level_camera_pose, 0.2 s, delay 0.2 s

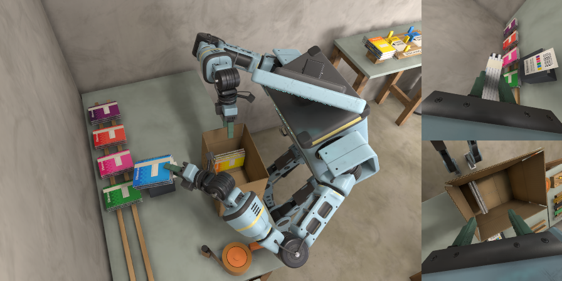R 95 931 771, 7 95 -29, 16 -30 -94, 70. L -113 936 591, -83 28 48, 36 93 8, 28. Base. Camera 1211, 2 79 61, 100 -3 0
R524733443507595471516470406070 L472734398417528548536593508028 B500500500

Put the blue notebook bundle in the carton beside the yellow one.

R506725442509574434493434425070 L486721414423522560537592515019
